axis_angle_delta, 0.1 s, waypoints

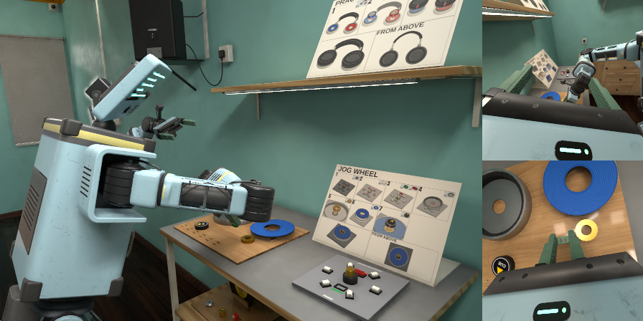R 480 -111 77, 56 1 -83, 2 -100 0, 23. L 409 104 418, 19 -98 -7, -92 -15 -36, 110. Base. Camera -220 -1069 538, 60 78 -19, 78 -62 -5

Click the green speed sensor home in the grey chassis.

right position: 0.4 -2.9 0.4; rotation: -0.09 -0.12 -0.99 1.1; gripper: 0.0
left position: 0.0 -0.1 0.0; rotation: 0.69 0.58 0.44 0.2
base: 0.0 0.0 0.0
